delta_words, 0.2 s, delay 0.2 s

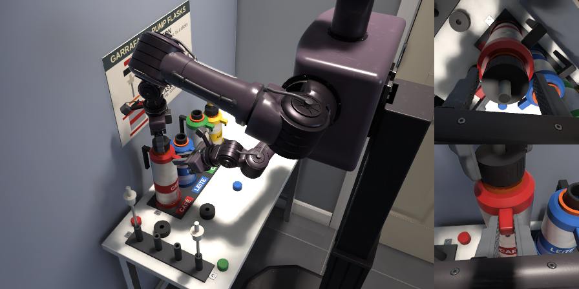R -125 877 901, -78 49 39, 45 0 89, 17. L -184 824 929, 0 100 0, -19 0 98, 66. Base. Camera 1111, 0 67 74, 100 0 0

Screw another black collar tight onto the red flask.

R right 0 tipaway 0 close 17 L right 1 near 1 ccw 37 B500500500
